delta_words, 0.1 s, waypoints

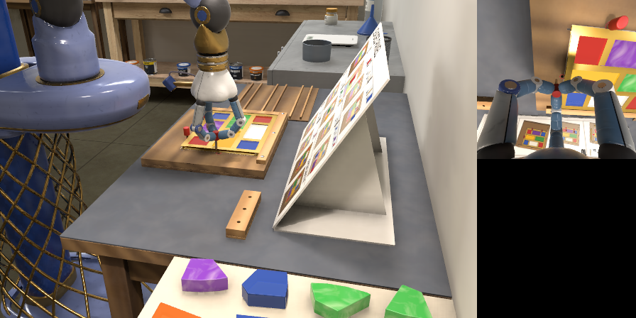R -54 379 856, 0 100 1, 64 0 77, 9, tips 0 -12 131, 11 6 132, -11 6 132. Base. Camera 435, -1 45 89, 100 2 0

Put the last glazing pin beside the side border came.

R right 2 down 2 away 2 tipaway 0 close 9t500507495i491495494m511494492 B500500501
